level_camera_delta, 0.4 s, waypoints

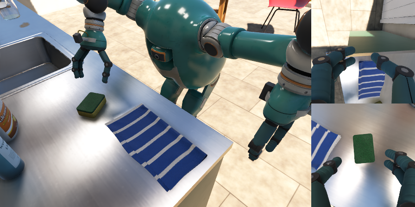R -234 384 554, -17 86 -48, -94 0 35, 84, tips 0 -51 145, 12 50 147, -12 50 146. L 196 349 231, -12 99 -11, -75 -16 -64, 30, tips 0 24 146, 12 -23 147, -12 -23 146. Camera 497, -3 69 73, 100 4 0

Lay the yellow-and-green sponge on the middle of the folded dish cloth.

R485589464500495500500t500499500i500500500m500501500 L500500500500500500501t500501500i500500500m500500500
